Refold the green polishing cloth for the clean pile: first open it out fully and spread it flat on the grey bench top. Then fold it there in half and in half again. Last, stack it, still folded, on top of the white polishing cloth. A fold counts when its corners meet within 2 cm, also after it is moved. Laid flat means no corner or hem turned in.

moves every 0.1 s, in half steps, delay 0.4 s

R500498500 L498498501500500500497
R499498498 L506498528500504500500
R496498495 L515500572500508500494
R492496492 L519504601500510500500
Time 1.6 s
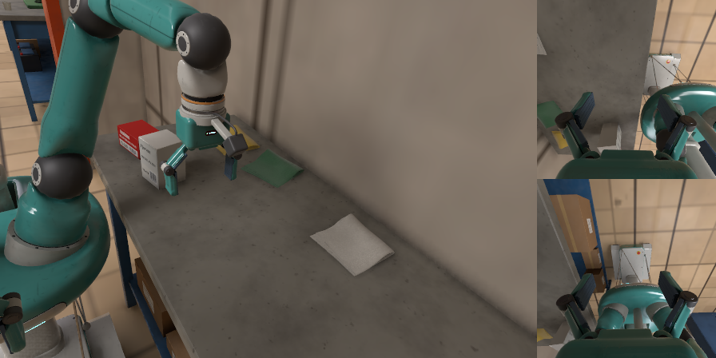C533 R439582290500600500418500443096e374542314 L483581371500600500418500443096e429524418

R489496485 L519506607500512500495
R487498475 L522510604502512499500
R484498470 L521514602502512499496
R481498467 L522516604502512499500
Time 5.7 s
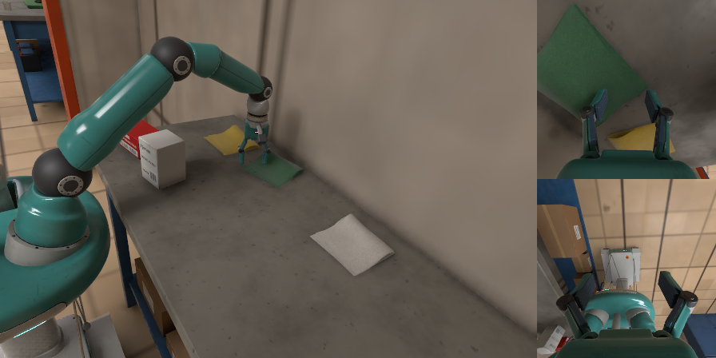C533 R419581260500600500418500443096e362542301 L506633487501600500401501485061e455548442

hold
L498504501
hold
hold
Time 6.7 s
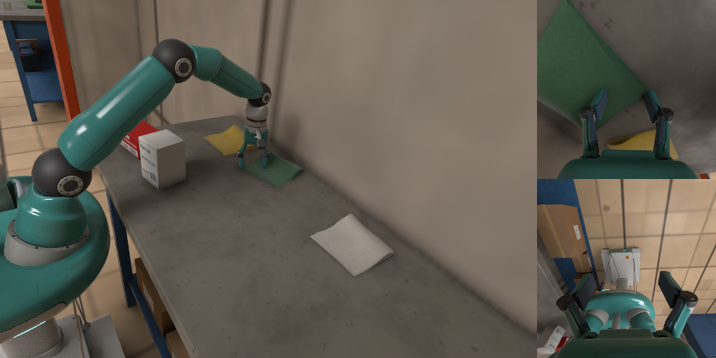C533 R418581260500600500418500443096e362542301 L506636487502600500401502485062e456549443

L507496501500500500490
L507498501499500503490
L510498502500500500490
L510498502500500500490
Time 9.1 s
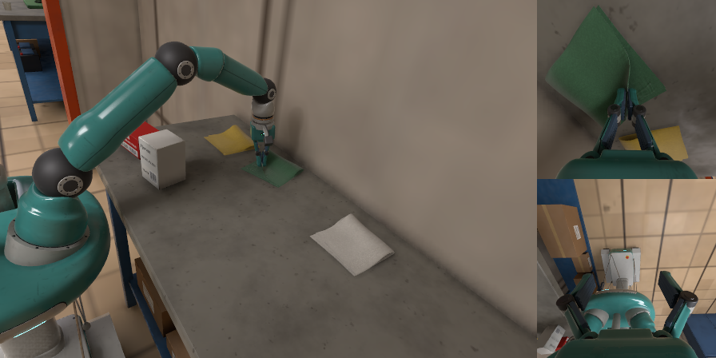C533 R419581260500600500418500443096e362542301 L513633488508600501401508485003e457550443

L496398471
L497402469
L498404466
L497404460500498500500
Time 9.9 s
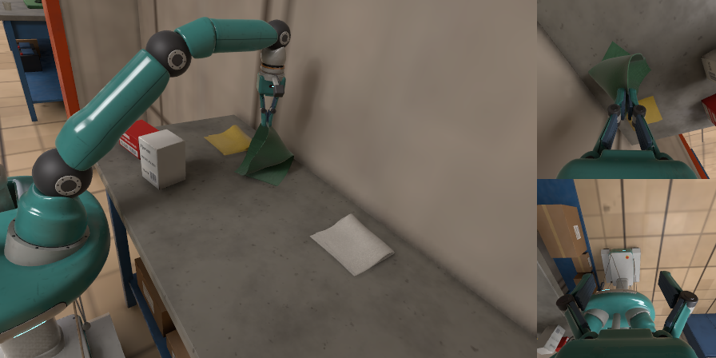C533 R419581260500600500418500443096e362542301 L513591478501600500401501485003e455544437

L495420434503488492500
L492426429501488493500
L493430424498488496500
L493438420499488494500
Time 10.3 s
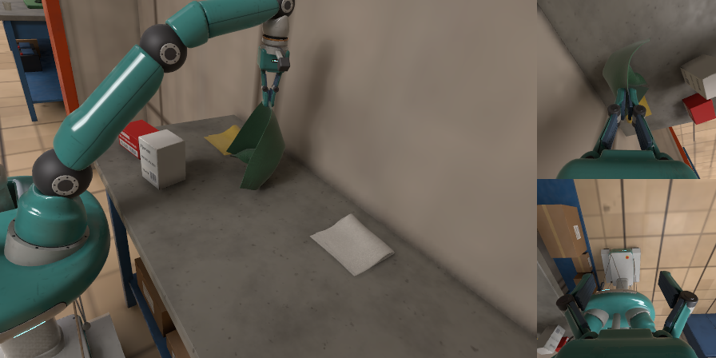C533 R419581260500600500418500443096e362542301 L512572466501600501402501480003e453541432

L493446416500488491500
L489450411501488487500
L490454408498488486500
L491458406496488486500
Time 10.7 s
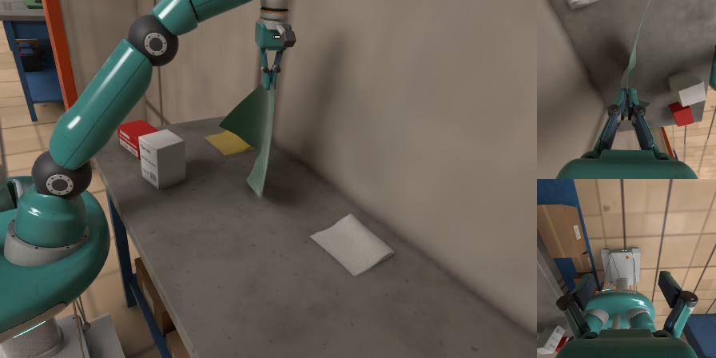C533 R418581260500600500418500443096e362542301 L511557450506600503405506471003e451536426

L491462406494488487500
L493464405494488492500
L493468405491490495500
L494472402490490493500
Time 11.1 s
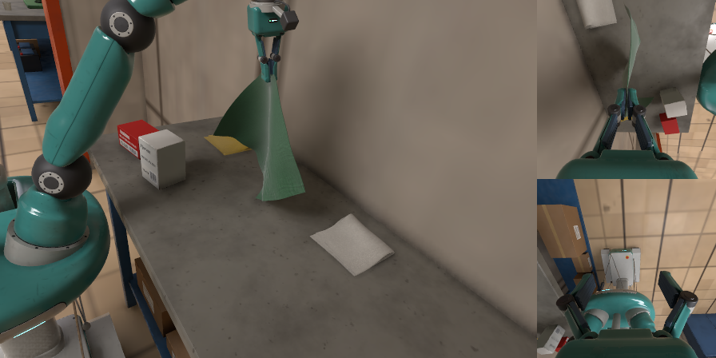C533 R418581260500600500418500443096e362542301 L509546430515599504409515462003e442529418

L493476400490490491500
L490480399489490494500
L491484401488490497500
L493490400487490495500
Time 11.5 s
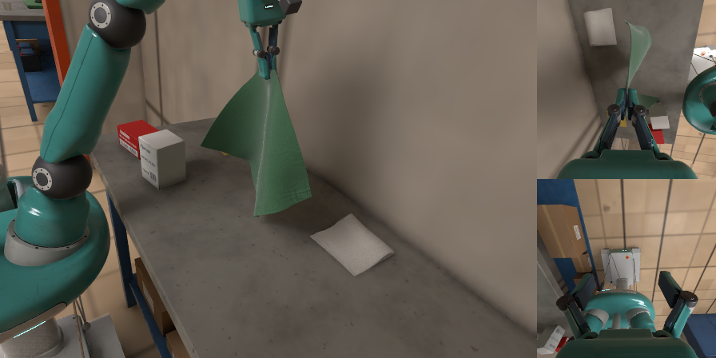C533 R419581260500600500418500443096e362542301 L507539409521598502413519454003e439527415

L493494407488490492500
L494496442491494495500
hold
L501498502
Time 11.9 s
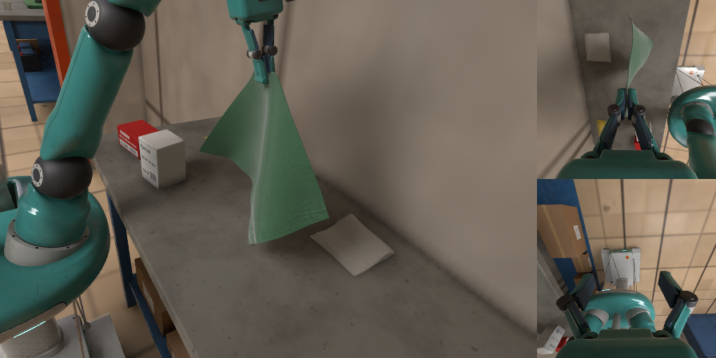C533 R418581260500600500418500443096e362542301 L505536390525597497418520447003e440526409

hold
hold
hold
hold
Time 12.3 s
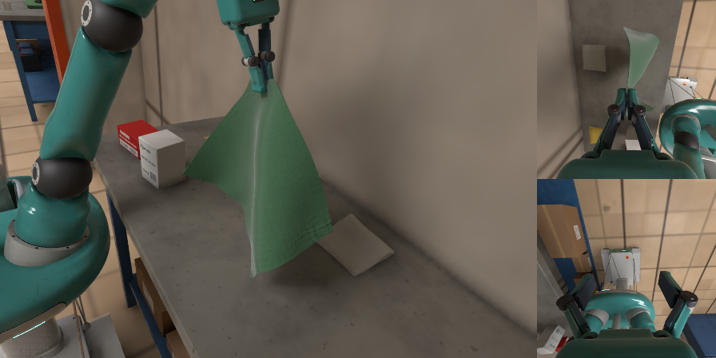C533 R419581260500600500418500443096e362542301 L505535377529596493421519442003e440526406

hold
hold
hold
hold
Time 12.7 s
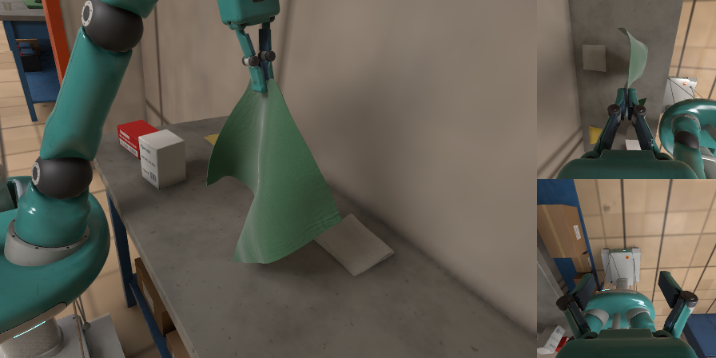C533 R419581260500600500418500443096e362542301 L505535377529596493421519442003e440526406

hold
hold
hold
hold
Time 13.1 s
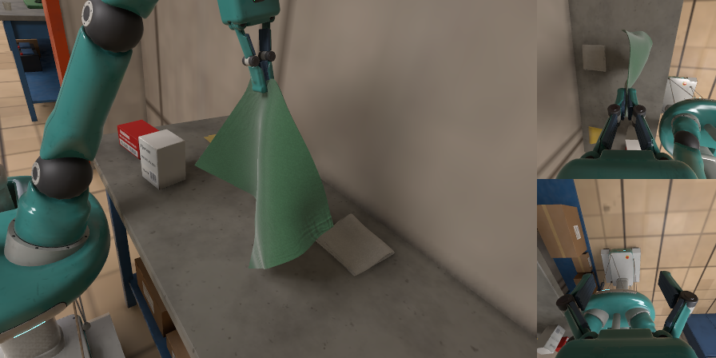C533 R419581260500600500418500443096e362542301 L505535377529596493421519442003e440526406

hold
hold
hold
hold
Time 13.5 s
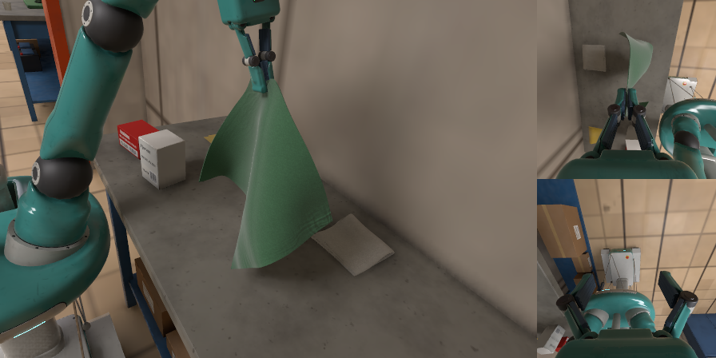C533 R419581260500600500418500443096e362542301 L505535377529596493421519442003e440526406

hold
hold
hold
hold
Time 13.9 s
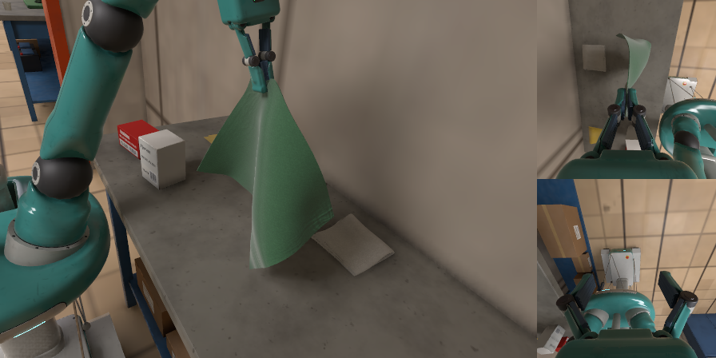C533 R419581260500600500418500443096e362542301 L505535377529596493421519442003e440526406

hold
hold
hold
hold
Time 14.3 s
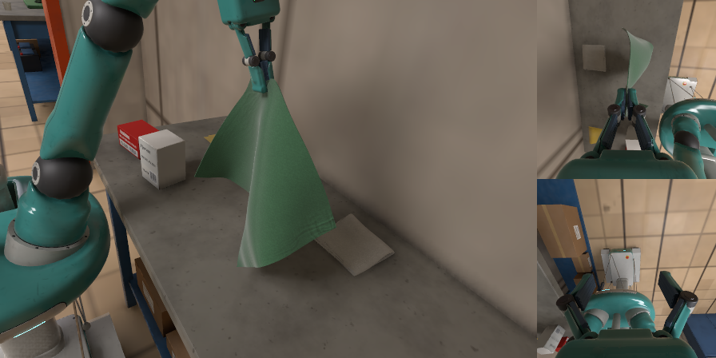C533 R419581260500600500418500443096e362542301 L505535377529596493421519442003e440526406

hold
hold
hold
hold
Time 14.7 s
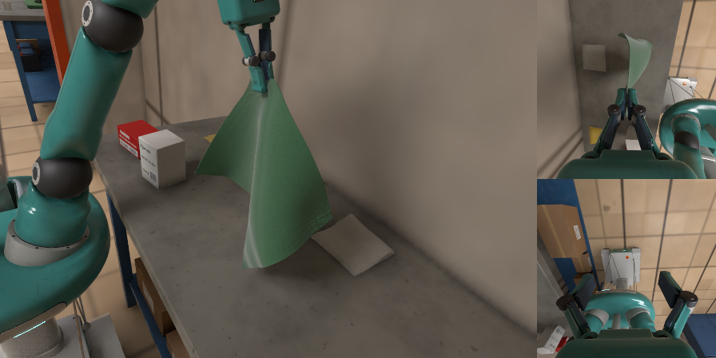C533 R419581260500600500418500443096e362542301 L505535377529596493421519442003e440526406

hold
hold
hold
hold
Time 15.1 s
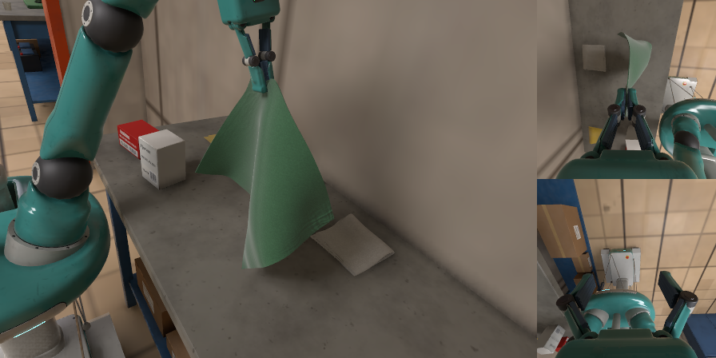C533 R419581260500600500418500443096e362542301 L505535377529596493421519442003e440526406

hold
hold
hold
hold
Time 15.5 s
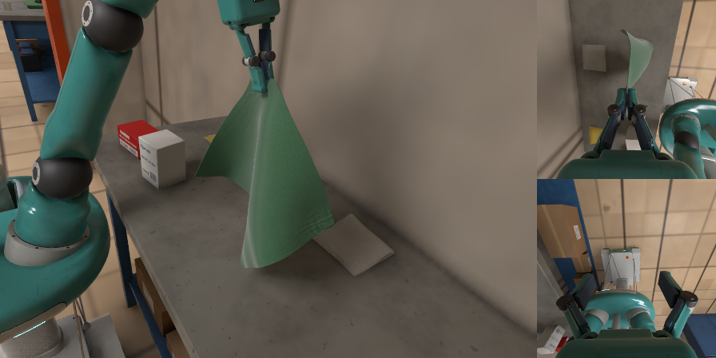C533 R419581260500600500418500443096e362542301 L505535377529596493421519442003e440526406

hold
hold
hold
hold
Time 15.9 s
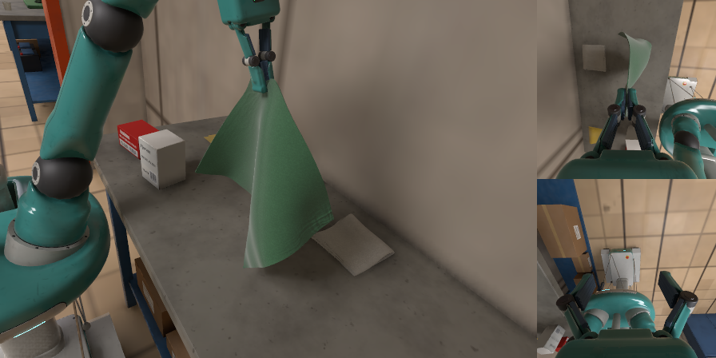C533 R419581260500600500418500443096e362542301 L505535377529596493421519442003e440526406

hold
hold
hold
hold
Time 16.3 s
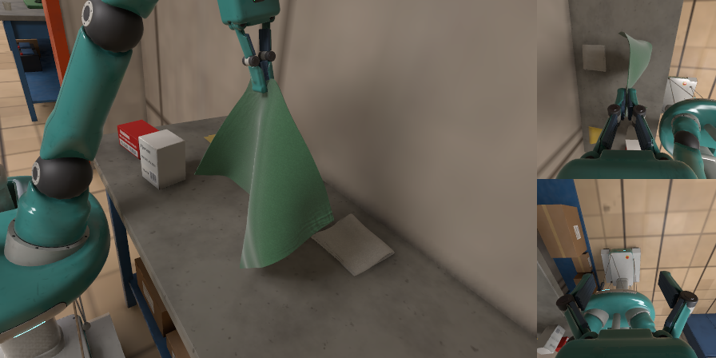C533 R419581260500600500418500443096e362542301 L505535377529596493421519442003e440526406

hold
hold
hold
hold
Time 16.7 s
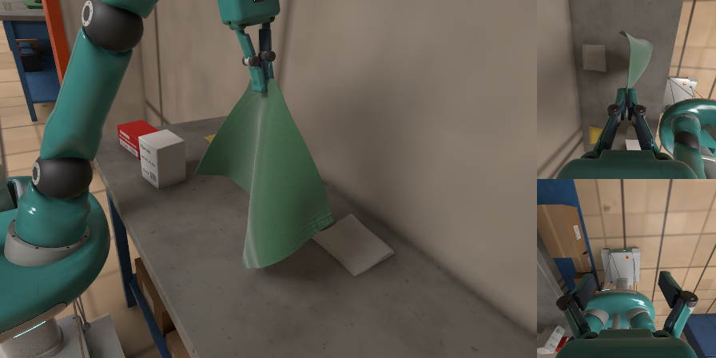C533 R419581260500600500418500443096e362542301 L505535377529596493421519442003e440526406

L474498466504506498500
L447498430508512499500
L436500415506514499500
L437502417503514501500
L438504420499514503500
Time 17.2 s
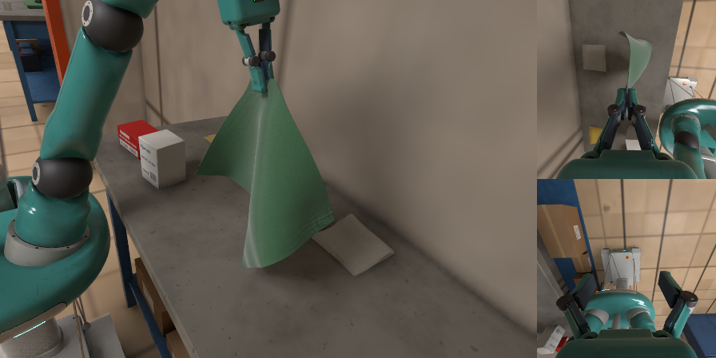C533 R419581260500600500418500443096e362542301 L505535377529596493421519442003e440526406

L436506421496514506500
L434510420493514514500
L436516421493512523500
L440530428494508531500
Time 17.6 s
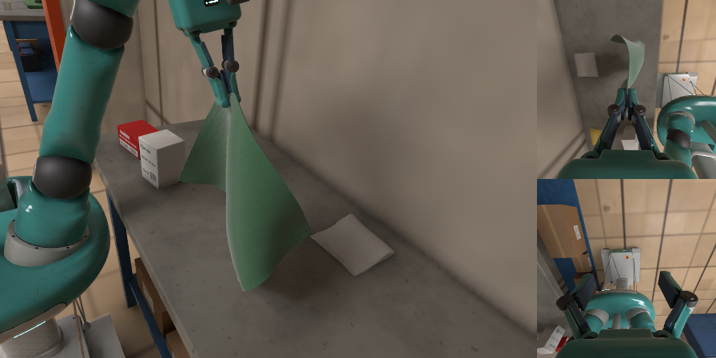C533 R419581260500600500418500443096e362542301 L491536358529596494415523452003e437525403

L443548436494504536500
L453568449497504537500
L463582462497504537500
L474592470498502534500
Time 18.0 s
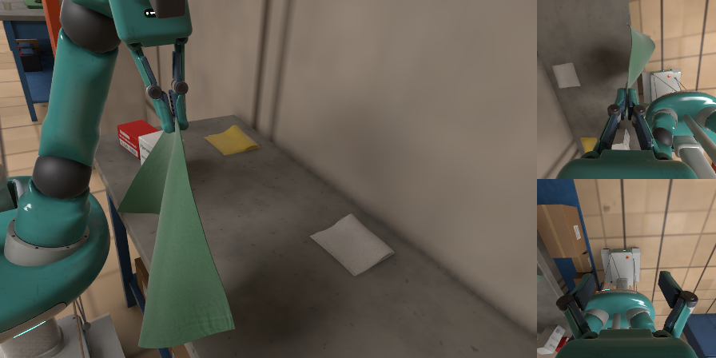C533 R419581260500600500418500443096e362542301 L477539340517598488409510459003e436525397

L479596479498500529500
L488598488496500521500
L496598495493500514500
L501596502491500510500
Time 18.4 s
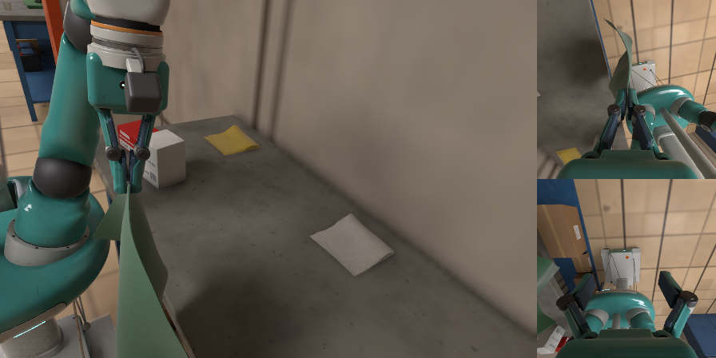C533 R419581260500600500418500443096e362542301 L468555330490599486409486462003e438526394

L505596506492500508500
L510598509494500507500
L510598509494500507500
L516596511494500507500
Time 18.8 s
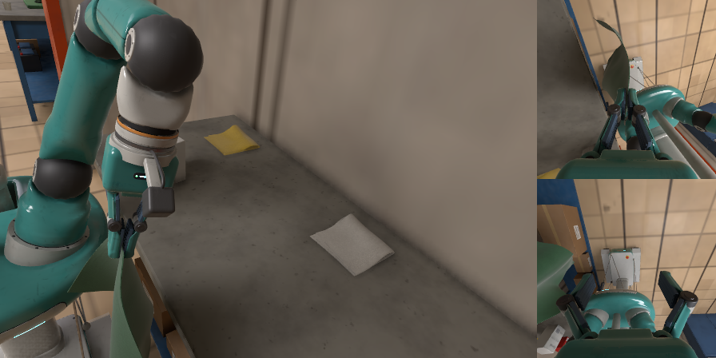C533 R419581260500600500418500443096e362542301 L466578327476596484412471463003e441527396

L523592518494500507500
L540578530496498506500
L558562542496496506500
L570546550498496505500
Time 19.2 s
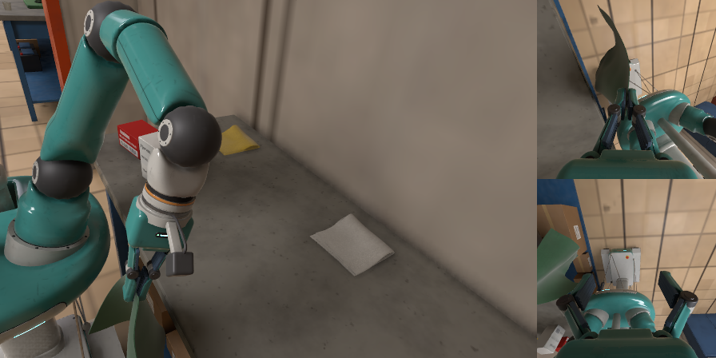C533 R419581260500600500418500443096e362542301 L468600328470593479414464464003e444528398

L576536553500496504500
L580526556503494501500
L582520560506492499500
L580514561507490497500
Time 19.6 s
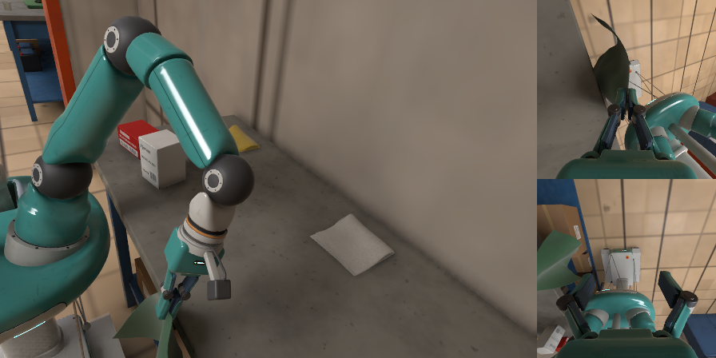C533 R419581260500600500418500443096e362542301 L478616335465590475417458464003e451532397

L581510563508490494500
L581508564510488493500
L578510566513486494500
L570510574515480493500
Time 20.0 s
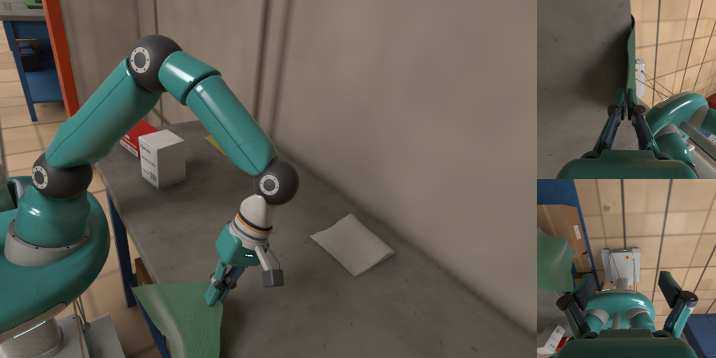C533 R419581260500600500418500443096e362542301 L495622348465590476419458459003e460539398

L558508581515476493500
L541506591515472493500
L524504599515470495500
L513504602513472494500
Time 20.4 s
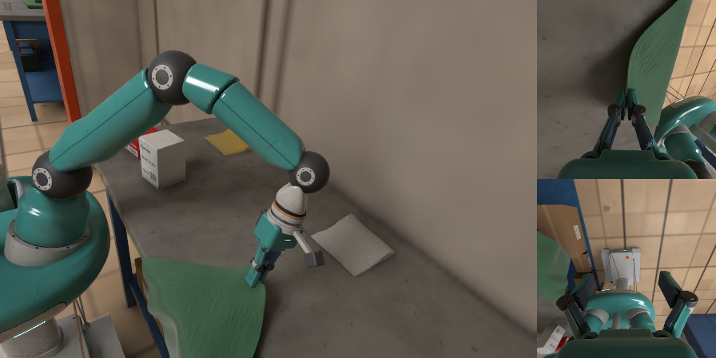C533 R419581260500600500418500443096e362542301 L511625360470593479422464450003e466545400

L504506603509474491500
L496506603501476488500
L488504602499480487500
L481504600498482490500
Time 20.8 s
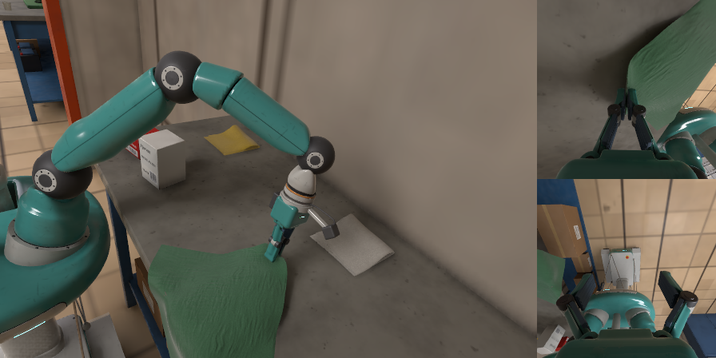C533 R419581260500600500418500443096e362542301 L521627383478596484434474429003e468546406

L476504598499482492500
L474504599502482495500
L470504599506482499500
L465506599509484500500
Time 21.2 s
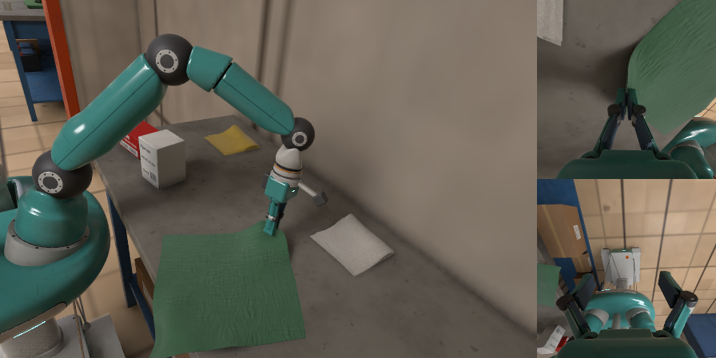C533 R418581260500600500418500443096e362543301 L519629405489598483445479419003e461541416

L466508590509486500511
L480508559505492502500
L498508529503496501519
L507506516
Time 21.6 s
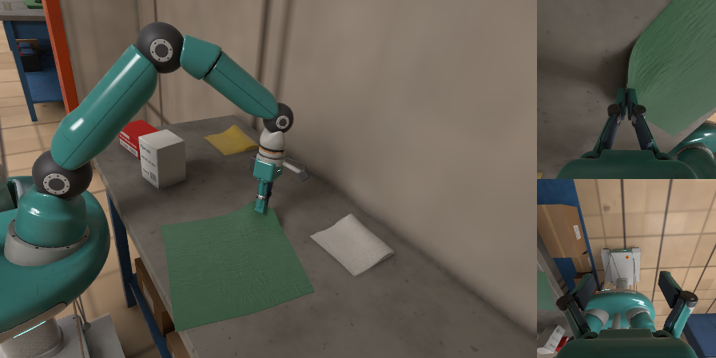C533 R418581260500600500418500443096e362543301 L514630424494598482455482413003e455538423

L507504516501500502510
L511498526
L516490537500500500515
L515470533
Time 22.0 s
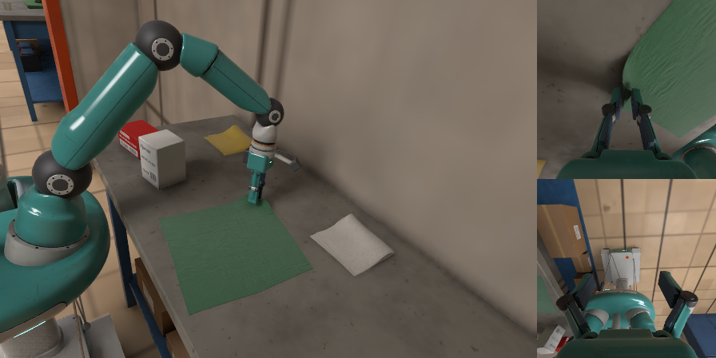C533 R418581260500600500418500443096e362542301 L509632438495599486461485409016e453538426

L506450517502502499515
L488446477503514497500
L470454437504528494507
L461464417504534494500
